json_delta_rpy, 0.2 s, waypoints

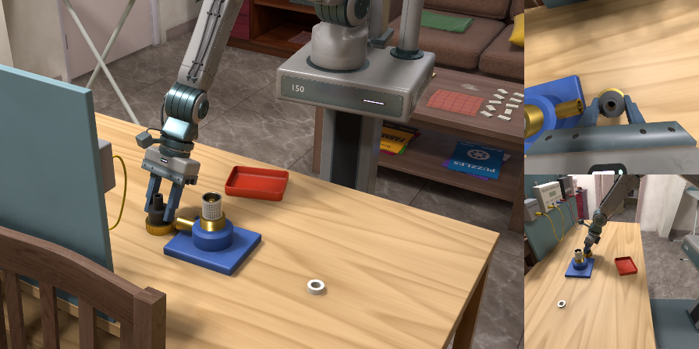R 709 -155 41, 40 -10 -91, -23 -97 1, 43. Base. Camera 1674 485 787, -80 -34 -50, -40 92 1

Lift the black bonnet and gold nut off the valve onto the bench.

{"arm": {"position": {"x": -0.8, "y": -0.4, "z": -0.1}, "rotation": {"roll": 0.0, "pitch": 0.1, "yaw": 0.4}, "grip": 0.55}, "base": {"forward": -0.1, "left": 0.0, "turn_left": 0.0}}
